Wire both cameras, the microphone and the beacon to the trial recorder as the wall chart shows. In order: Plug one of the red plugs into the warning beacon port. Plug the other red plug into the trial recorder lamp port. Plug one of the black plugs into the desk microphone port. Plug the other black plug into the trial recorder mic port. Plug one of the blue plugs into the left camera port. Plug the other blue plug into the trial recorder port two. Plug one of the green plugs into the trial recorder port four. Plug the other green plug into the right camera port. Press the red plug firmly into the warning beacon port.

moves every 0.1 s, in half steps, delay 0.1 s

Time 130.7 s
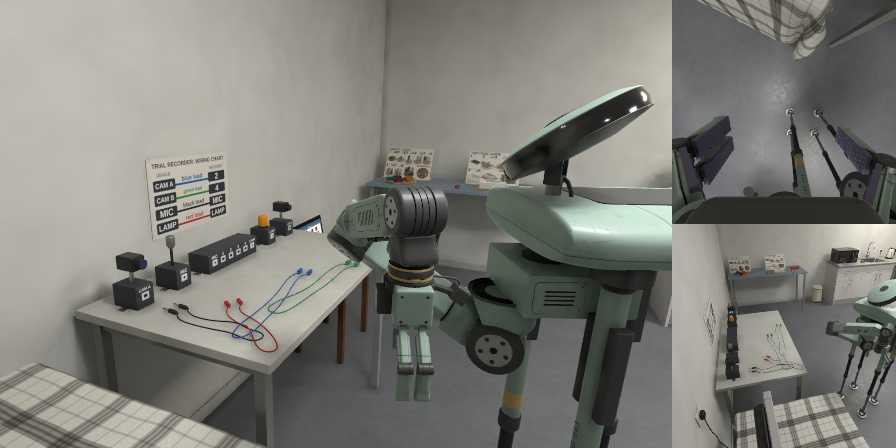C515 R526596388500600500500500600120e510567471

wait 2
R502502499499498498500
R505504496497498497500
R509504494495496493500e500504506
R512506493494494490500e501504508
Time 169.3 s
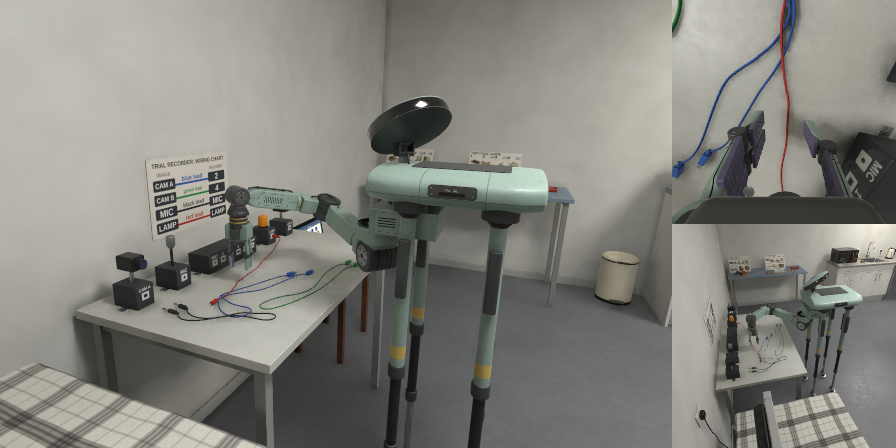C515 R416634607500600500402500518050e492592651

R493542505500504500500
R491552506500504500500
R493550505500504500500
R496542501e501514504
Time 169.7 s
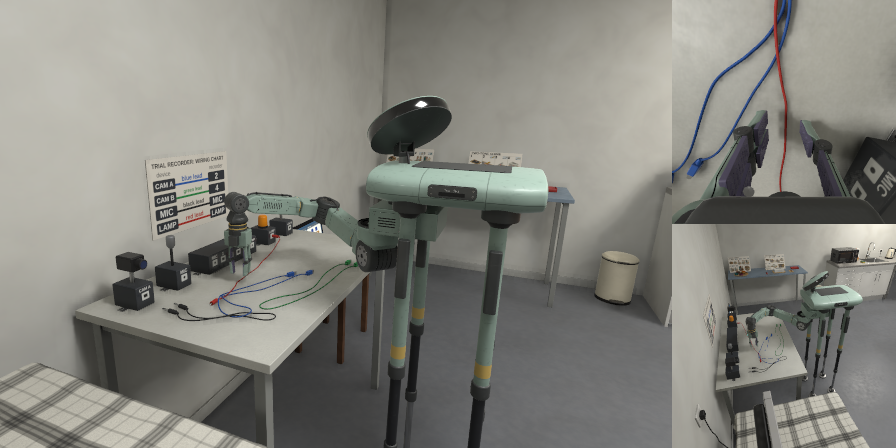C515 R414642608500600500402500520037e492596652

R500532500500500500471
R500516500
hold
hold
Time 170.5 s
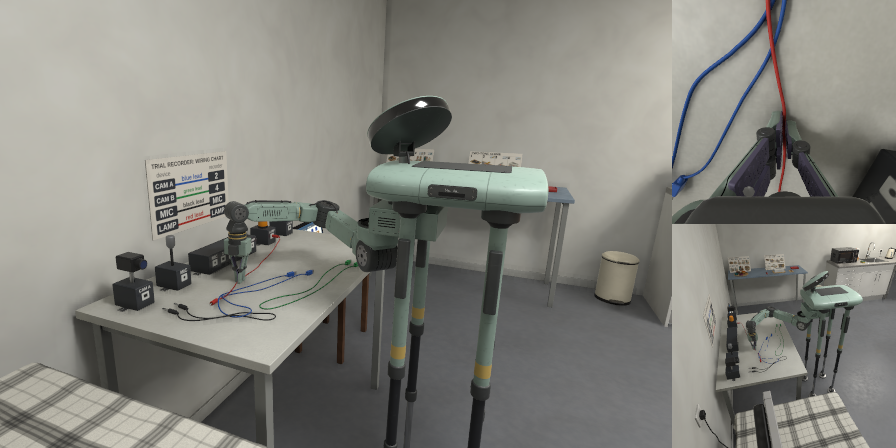C515 R414649608500600500402500521003e492599652

R505426517
R505424517e509460494
R506424521e511460496
R510422524e510458494
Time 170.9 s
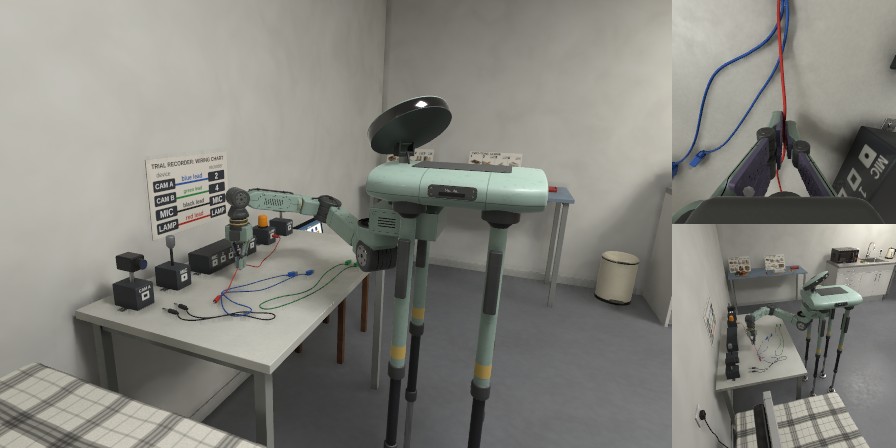C515 R415635611500600500402500521003e493592652

R511424528
R510420530
R511420532
R513422533e512462491
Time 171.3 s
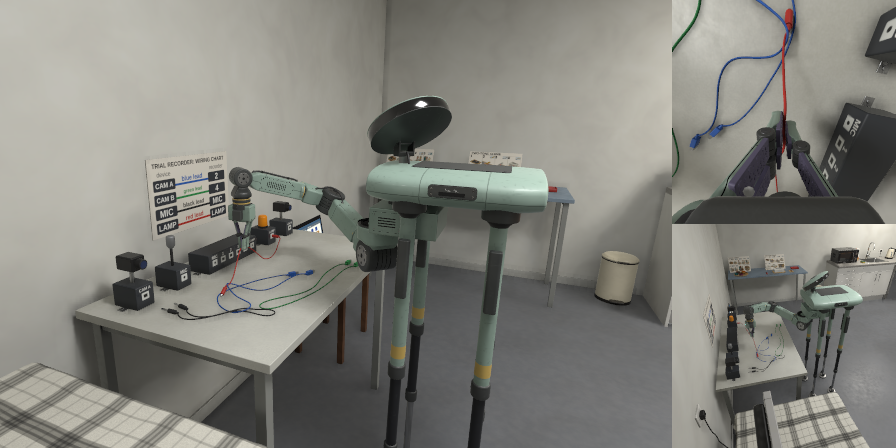C515 R417617617500600500402500521003e496585651

R512432530e511462489
R510444524e507472491
R503470514
hold
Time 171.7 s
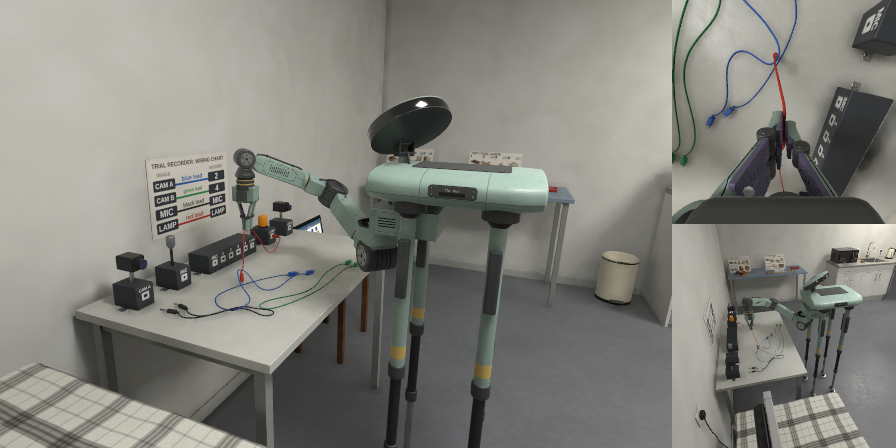C515 R420602623500600500402500521003e498578649

hold
hold
hold
hold
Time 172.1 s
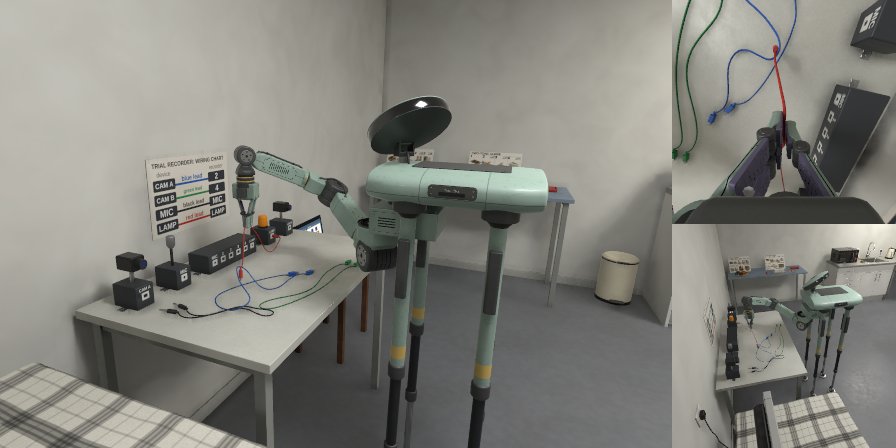C515 R420601624500600500402500521003e498577649

hold
hold
hold
hold
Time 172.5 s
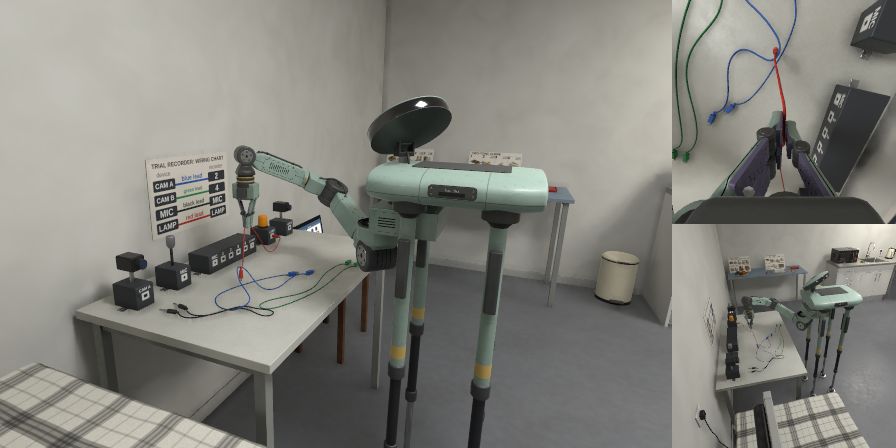C515 R420601624500600500402500521003e498577649

hold
hold
R529490497502500510500
R558478494504500520500
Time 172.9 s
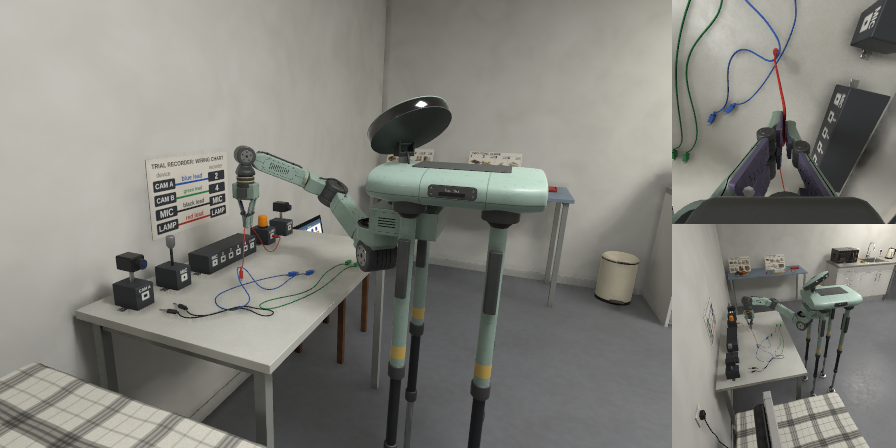C515 R420601624500600500402500521003e498577649

R576464496504500526500e597496532
R579456499504500526500e601496526
R570446509505500524500e587496517
R559438518504500520500e568494509
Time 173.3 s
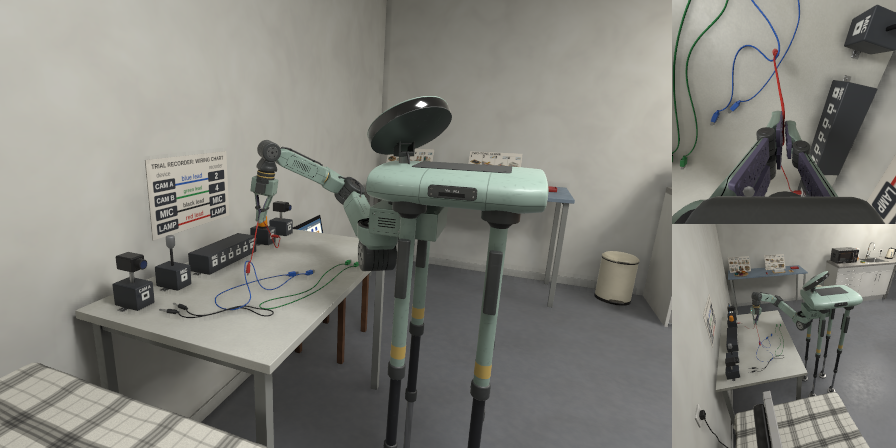C515 R434594623482598504404481521003e517577655

R546440523503500514500e551492503
R532452522501500508500e532492500
R516472513501500504500
R503490503501500502500
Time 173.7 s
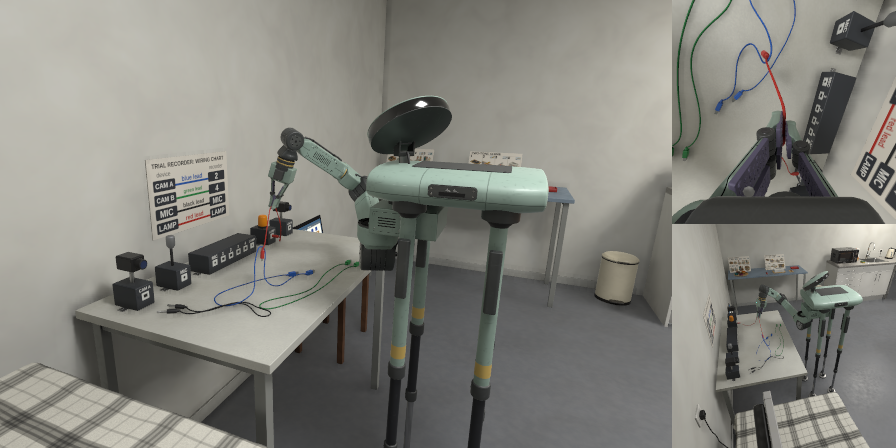C515 R444582627470595506407470520003e529576656

hold
hold
hold
hold
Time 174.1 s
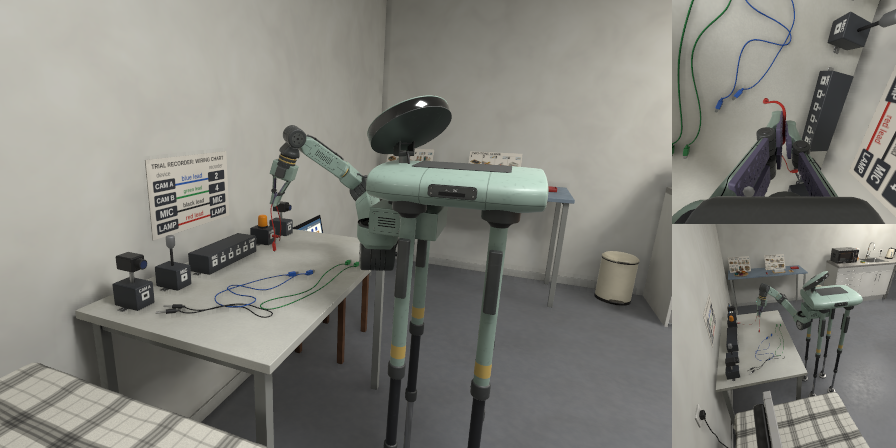C515 R445581628469595507407469520003e530575656

hold
hold
hold
hold
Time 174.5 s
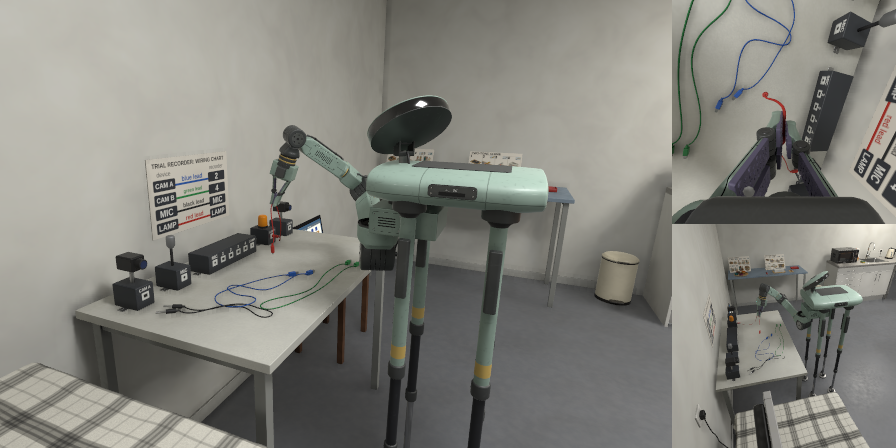C515 R445581628469595507407469520003e530575656

hold
hold
hold
hold
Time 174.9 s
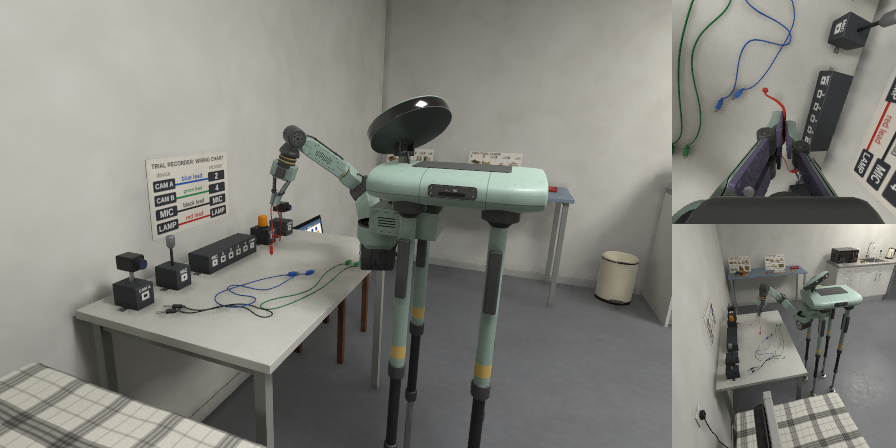C515 R445581628469595507407469520003e530575656

hold
hold
hold
hold
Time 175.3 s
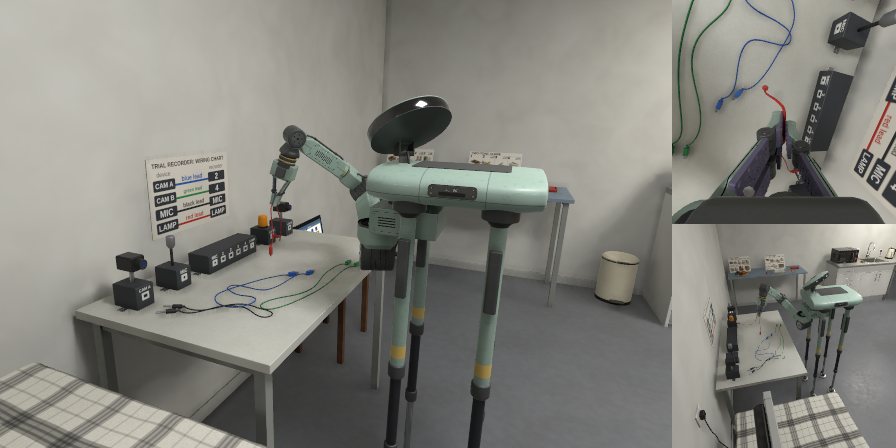C515 R445581628469595507407469520003e530575656

hold
hold
hold
hold
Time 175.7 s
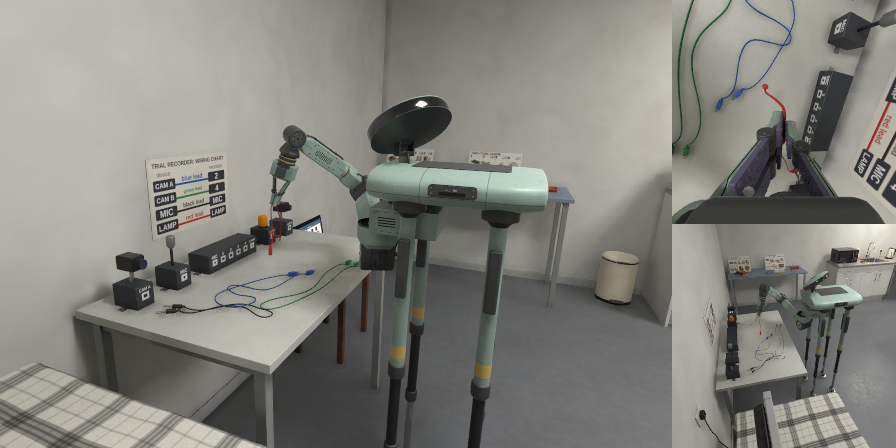C515 R445581628469595507407469520003e530575656

hold
hold
R480520508498508494500
R459540516497516488500
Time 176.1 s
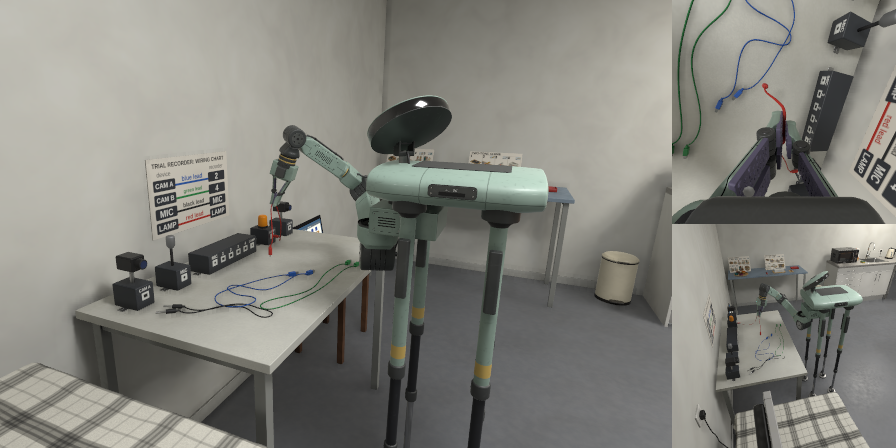C515 R445581628469595507407469520003e530575656

R447552519496520484500
R444554520496522484500e451498491
R447556523494522485500e451502491
R453562527494524485500e455510494
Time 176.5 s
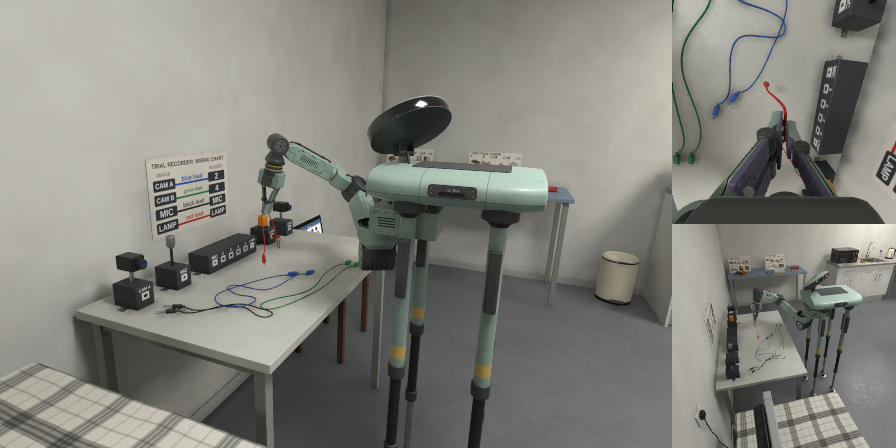C515 R435591632481598507408480534003e520575655

R475564536495524487500e473520502
R498566544494524490500e498528512
R521562548494522491500e522530517
R537558550494520491500e536530520
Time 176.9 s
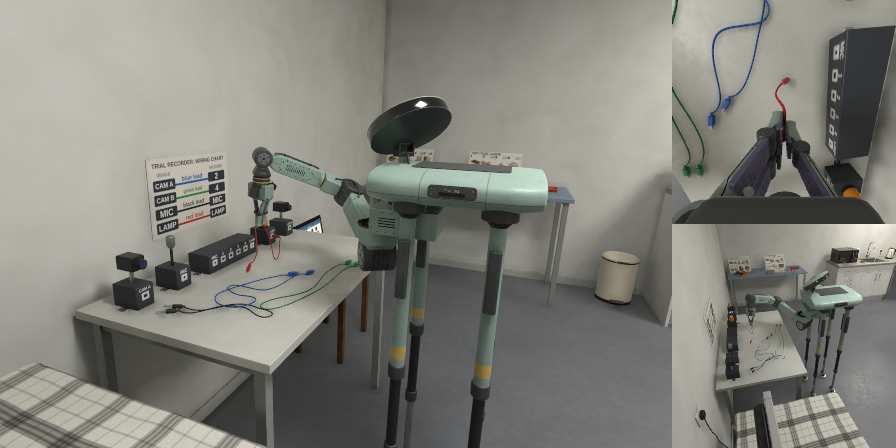C515 R429605639493600504414492550003e514579655

R545554549495518493500e552514516
R547554548496516495500e558500509
R546556546498514494500e556510510
R547556548499512496500e550524512
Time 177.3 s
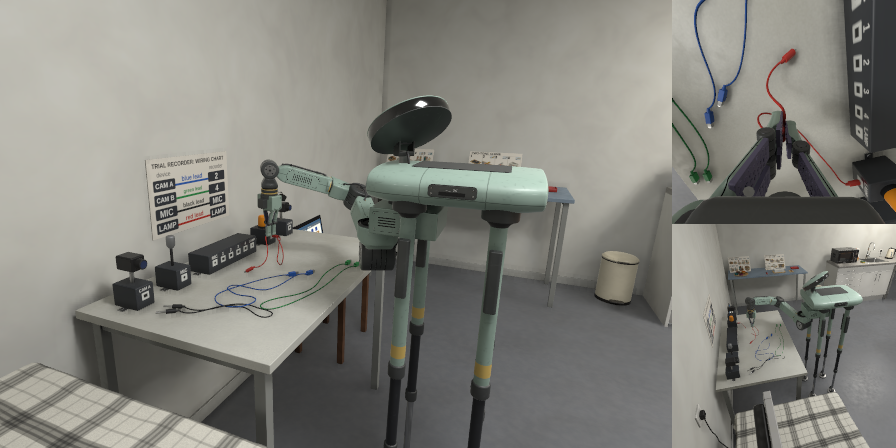C515 R437617650498600501422498562003e524583659

R546556546499510498500e555532513
R548556545497508499500e551532510
R548556545499506498500
R548556545500504500500
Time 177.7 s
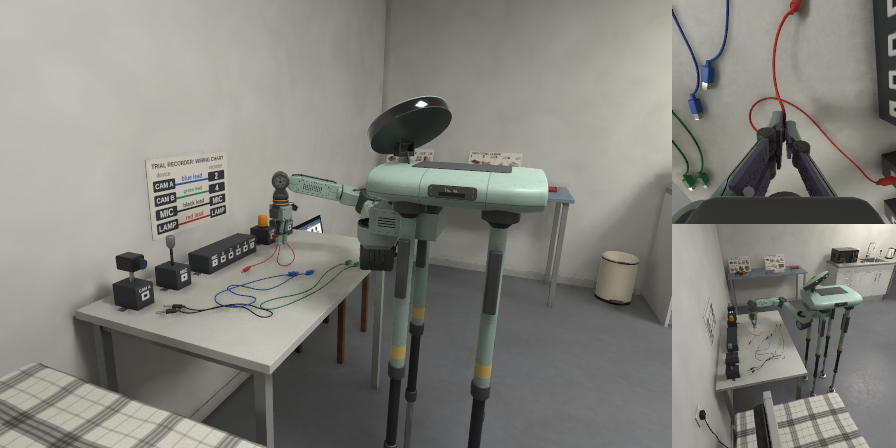C515 R448630660500600500427500568003e536589661

R544556541500504500500
R540554536500504500500e544530502
R530550527e532520500
R517538517
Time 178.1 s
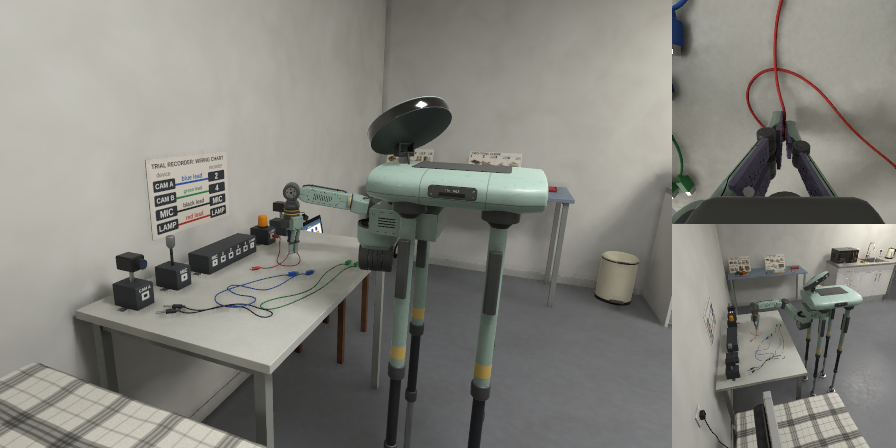C515 R458642669500600500429501570003e546597662

R507524508
hold
hold
hold
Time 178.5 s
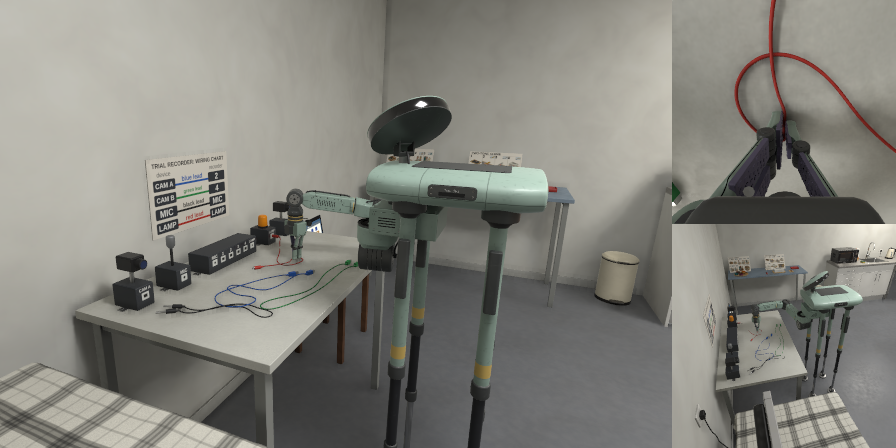C515 R460648671500600500429500570003e549599662

R501500502500502500517
hold
R500500500500500500500
hold
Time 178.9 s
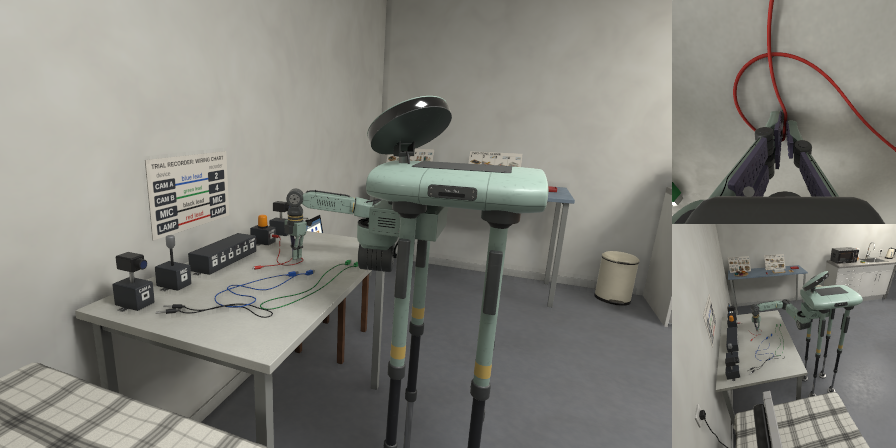C515 R460648671500600500430500571009e549599662

hold
hold
R501496502
R507474506
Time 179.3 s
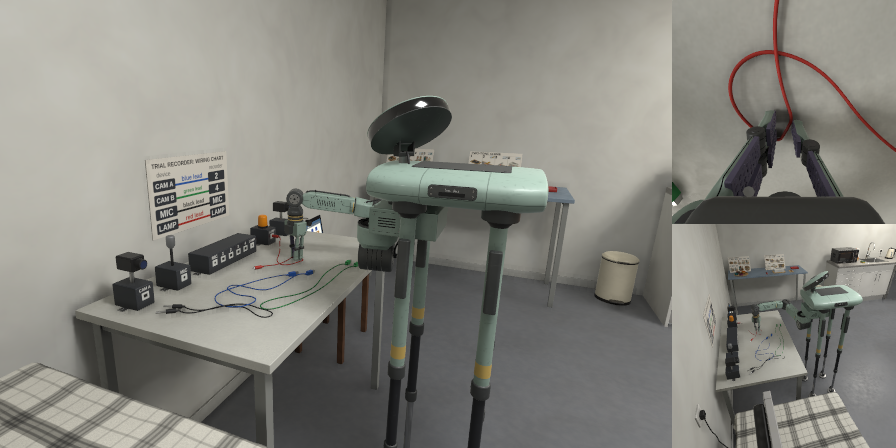C515 R460648671500600500429500571020e549599662

R507450506500502500507
R484440487500506500500
R455440464500510500514e458460497
R435462444500512500500e436462497
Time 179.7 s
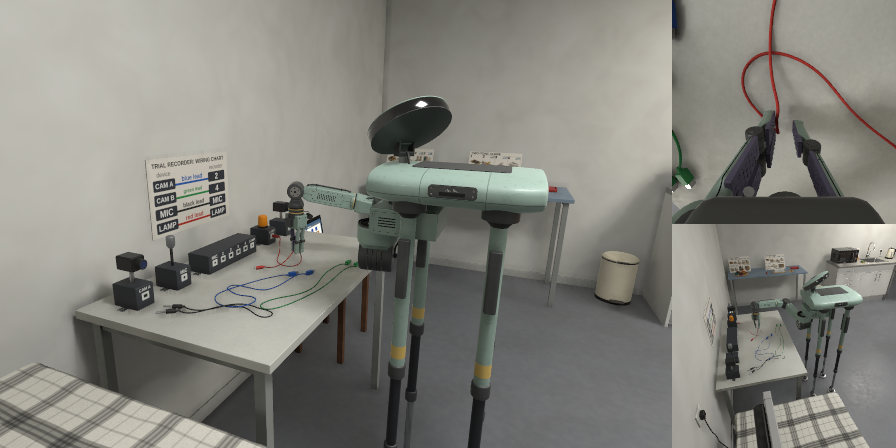C515 R459639671500600500431500572025e547595662

R423480432500514500509e424474498
R419490427500514500500e419482496
R419490427500514500511e417482492
R422492428500514500500e418484488
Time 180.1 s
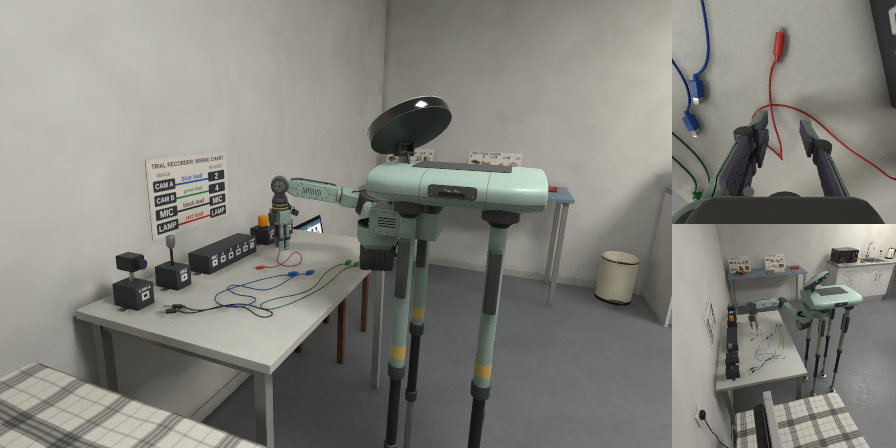C515 R443633657500600500438500579042e532589661

R427494435500514500505e422484484
R447508452
R470522473501504502500
R487520490
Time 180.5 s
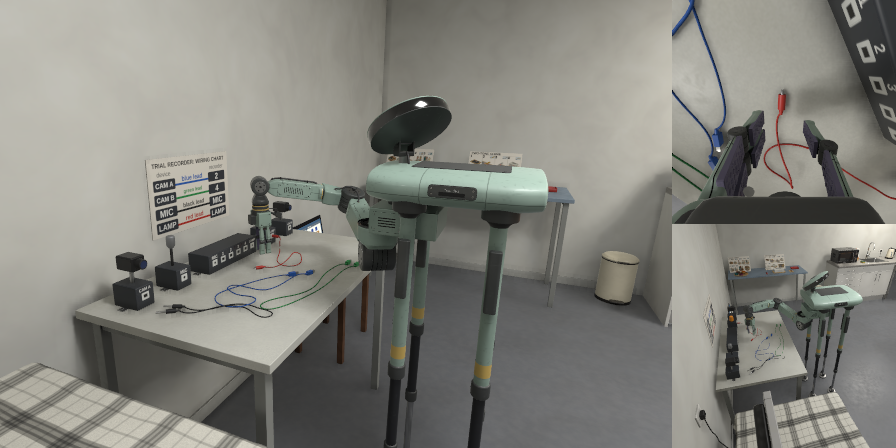C515 R428632643501600500446500584050e515586658

R497506497
R500500500498500501500
hold
R501504502500500500478
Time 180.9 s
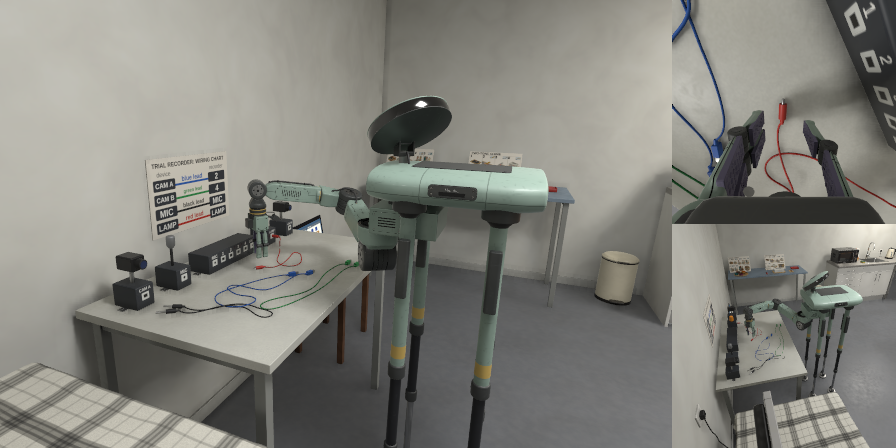C515 R427634642500600500447500585050e514587658

R504518500500504500500
R509536501500508500500
R509548501498508501500
R509548501498506501500e516520509
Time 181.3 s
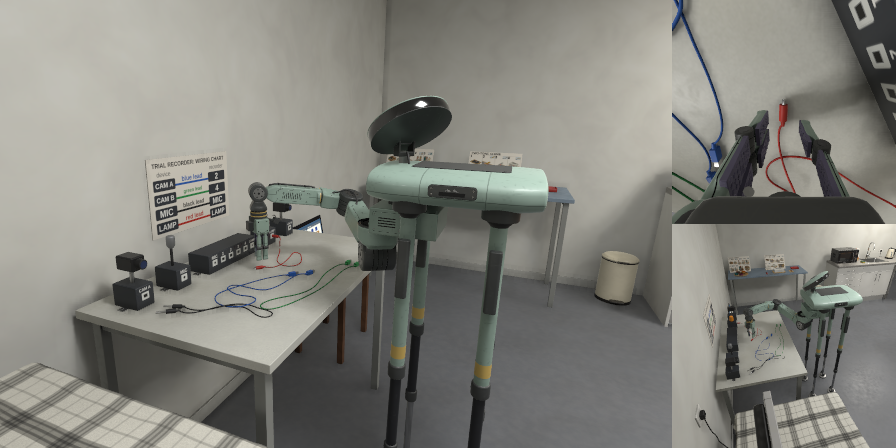C515 R427638642500600500449500586035e515589659

R504540500
R503528501
R500516500
hold
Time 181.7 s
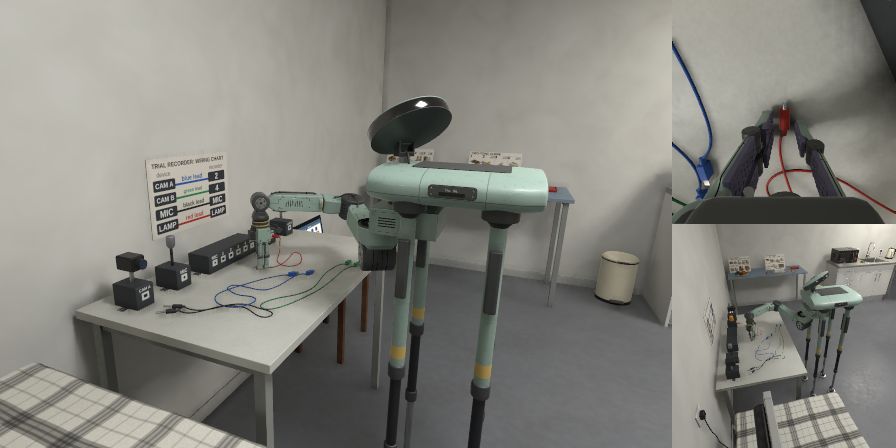C515 R429647642500600499452501588028e517593660

hold
R500498500500500500485
hold
hold
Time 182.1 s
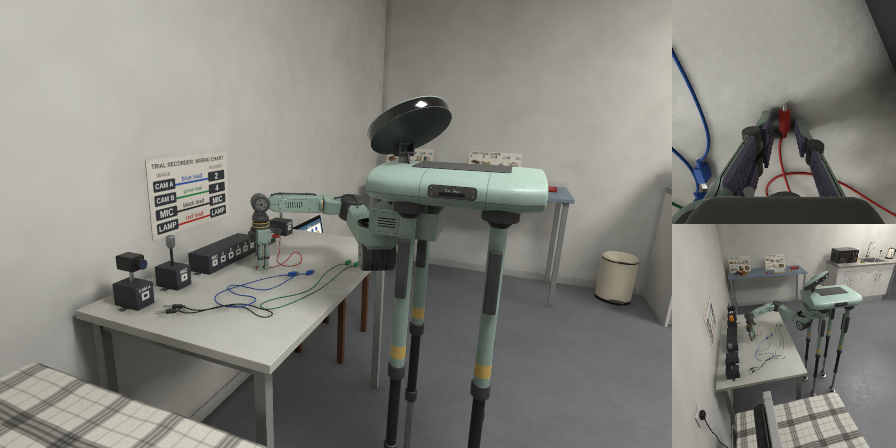C515 R429648642500600499452501588026e517594661

hold
hold
R500500500500500500497
hold
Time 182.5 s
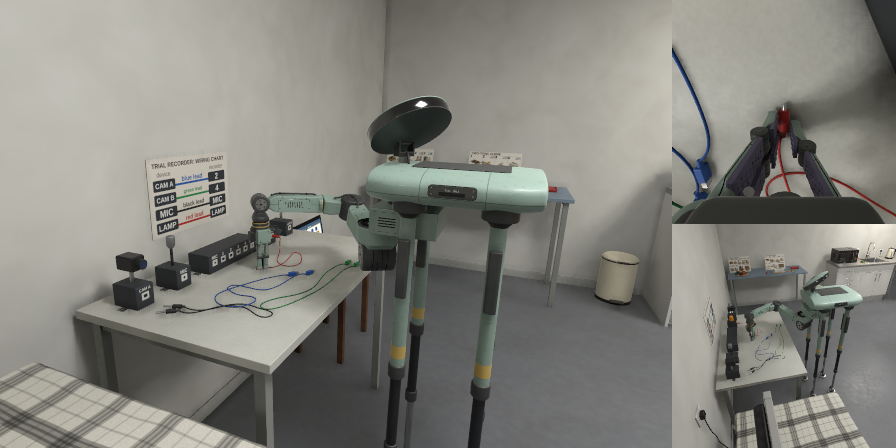C515 R429648642500600499452501588014e517593661

R500504500
R500506500500500500496
R500508500500500500509
hold
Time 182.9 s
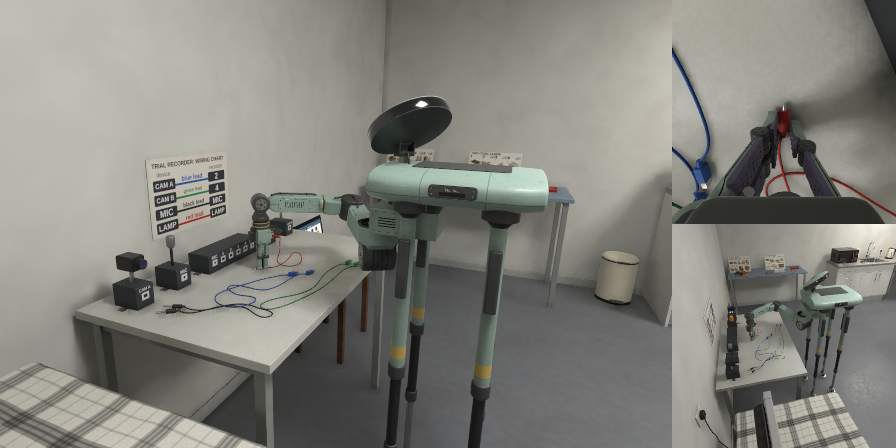C515 R429648642500600499452501588013e517594661

R500508500500500500490
hold
hold
hold
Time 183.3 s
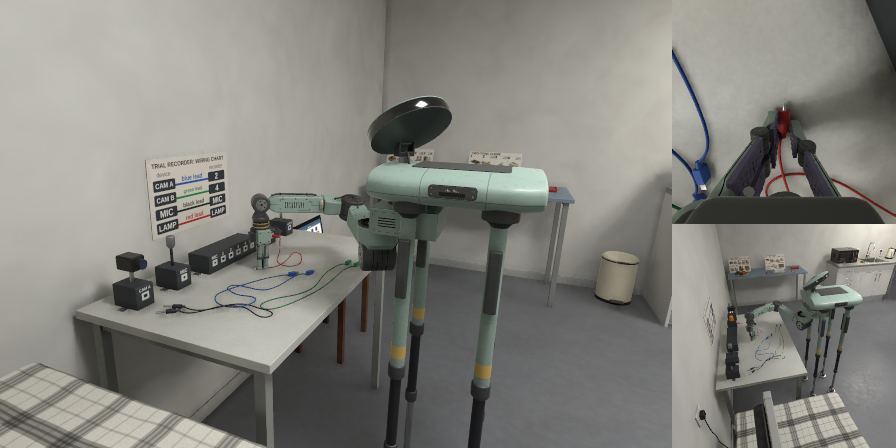C515 R429648642500600499452500588013e517594661

hold
hold
hold
hold
R500476504500504500500
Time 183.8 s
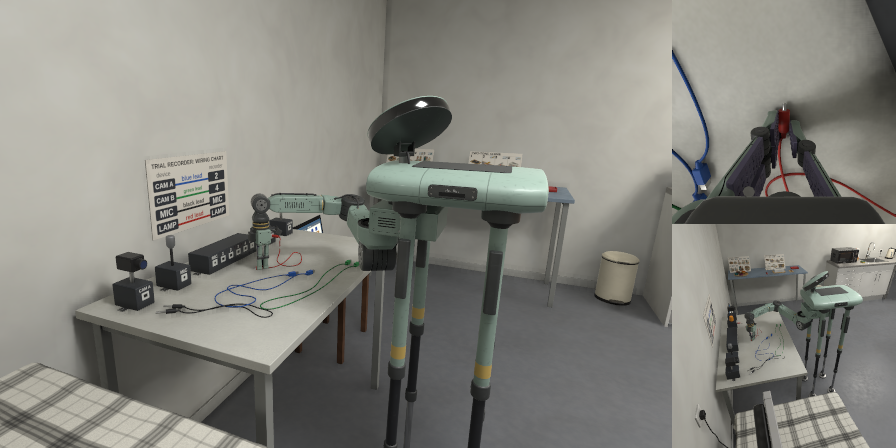C515 R429648642500600499452500588013e517594661

R500450517500512500500e501470493
R502444553500536500500e510466494
R504458587500560500500e511474496
R504474606500574500500e510486498
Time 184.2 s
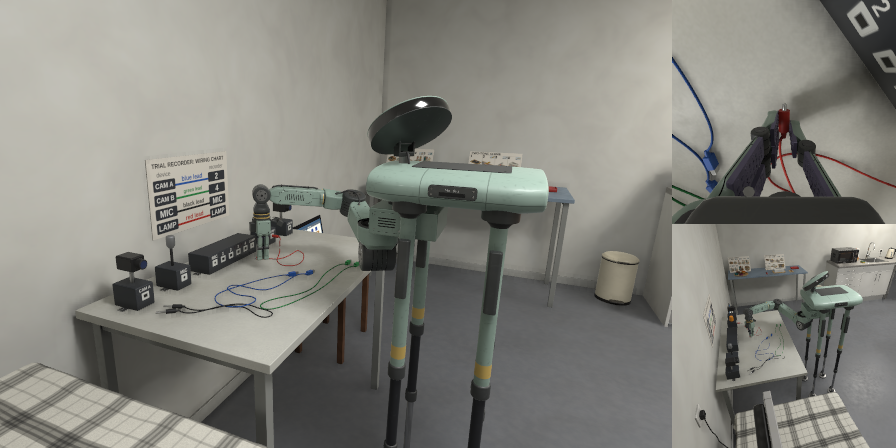C515 R429639650499600499469500595013e518589660

R502486607500574500500e501490497
R500494608502574499500e492494497
R495502601502568499500e483500496
R484516573503546501500
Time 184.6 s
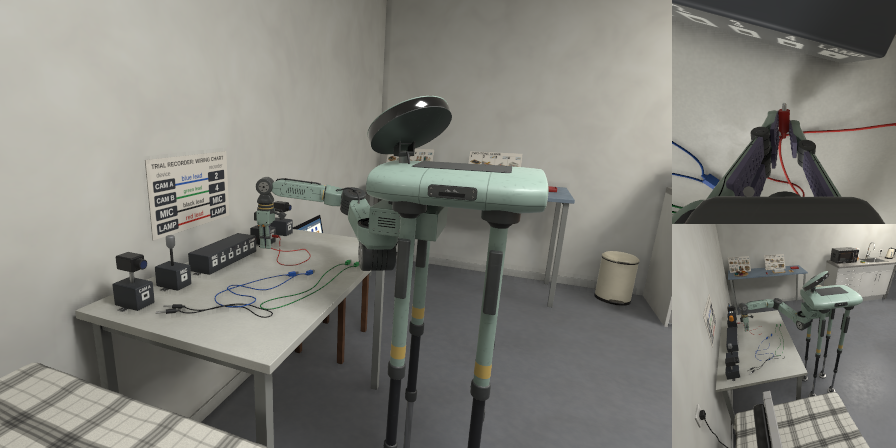C515 R429636673500600499525501597013e518587659

R476528542503522501500
R481522516
hold
hold
